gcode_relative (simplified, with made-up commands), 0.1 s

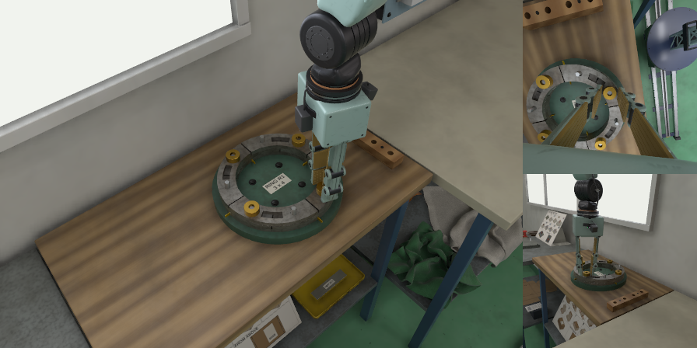R 103 -604 902, 0 0 -100, 38 93 0, 39. Base. Camera 554 -224 1585, -41 -53 -74, -76 65 -5

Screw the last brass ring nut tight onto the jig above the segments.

G91 G1 X0.0 Y0.0 Z0.0 A0.0 B0.0 C8.2 S39.1
